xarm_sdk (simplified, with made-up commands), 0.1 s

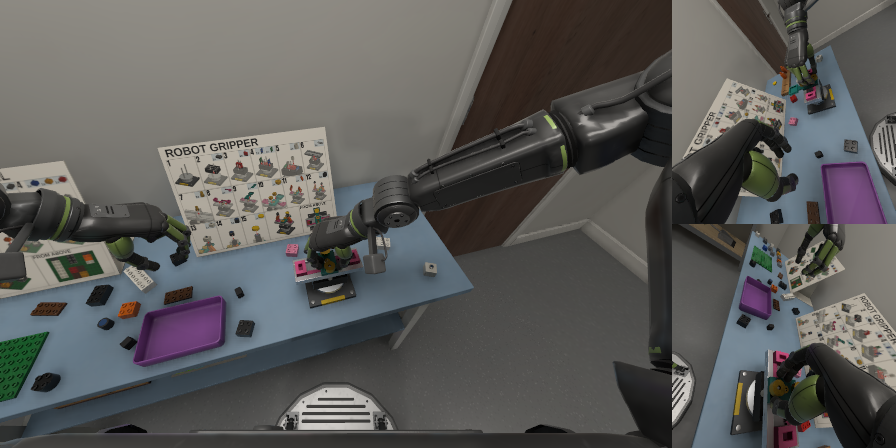R 379 16 952, 2 0 -100, 20 98 0, 29, tips 15 25 124, 23 69 125, 7 69 125, -10 40 66, -22 39 59. L 338 307 1037, 1 0 -100, -64 77 0, 31, tips 15 -24 124, 24 -70 126, 6 -70 125, -10 -40 66, -21 -39 59. Base. Head 0 49. Camera 100 3 1402, 66 0 -75, 0 -100 0
right.set_servo_cartesian([378.9, 16.4, 951.6, 179.8, 1.1, 168.6])
right.set_gripper_position(257)
right.move_thumb(15.0, 24.7, 124.1)
right.move_index(23.4, 68.5, 125.4)
right.move_middle(6.5, 68.9, 124.9)
right.move_ring(-10.2, 40.5, 65.7)
right.move_little(-21.7, 39.4, 59.2)
left.set_servo_cartesian([337.5, 307.1, 1037.2, -179.9, 0.3, -140.3])
left.set_gripper_position(276)
left.move_thumb(14.9, -23.9, 124.3)
left.move_index(23.7, -70.1, 125.7)
left.move_middle(6.2, -69.9, 125.5)
left.move_ring(-10.0, -40.1, 66.0)
left.move_little(-21.5, -38.9, 59.5)
base.move(0.0, 0.0, 0.0)
head.move(0.0, 48.8)

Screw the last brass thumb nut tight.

right.set_servo_cartesian([378.5, 15.8, 950.4, 179.8, 1.0, 177.5])
right.set_gripper_position(260)
right.move_thumb(15.1, 24.6, 124.3)
right.move_index(23.5, 68.9, 125.4)
right.move_middle(6.6, 69.1, 124.8)
right.move_ring(-10.3, 40.4, 65.0)
right.move_little(-21.5, 39.5, 59.3)
left.set_servo_cartesian([338.1, 306.6, 1037.3, -179.9, 0.4, -140.3])
left.set_gripper_position(278)
left.move_thumb(15.5, -23.9, 124.6)
left.move_index(23.9, -70.3, 125.7)
left.move_ring(-10.0, -40.2, 66.1)
left.move_little(-21.1, -39.3, 59.1)
base.move(-0.1, 0.1, 0.0)
head.move(-0.1, 48.7)
